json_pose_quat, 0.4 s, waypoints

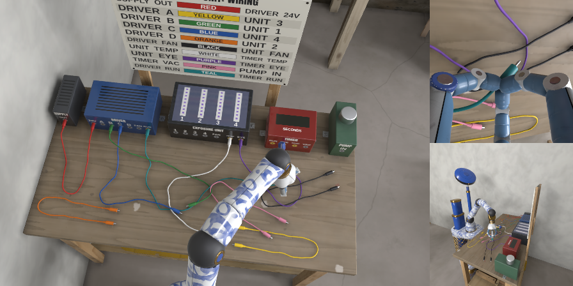R 563 -234 90, 12 -22 -97, -47 -87 14, 1, tips 0 -9 133, 5 3 130, -8 6 133. Base. Camera 46 -51 1478, 41 4 -91, 12 -99 0
{"arm": {"position": [0.563, -0.234, 0.090], "rotation": [0.092, 0.964, -0.234, 0.087], "gripper": 0.001, "thumb": [0.000, -0.009, 0.133], "index": [0.005, 0.003, 0.130], "middle": [-0.008, 0.006, 0.133]}, "base": [0.000, 0.000, 0.000]}

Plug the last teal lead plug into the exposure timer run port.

{"arm": {"position": [0.603, -0.206, 0.079], "rotation": [0.094, 0.981, 0.011, 0.167], "gripper": 0.000, "thumb": [0.000, -0.001, 0.127], "index": [-0.003, -0.002, 0.124], "middle": [0.002, -0.001, 0.124]}}
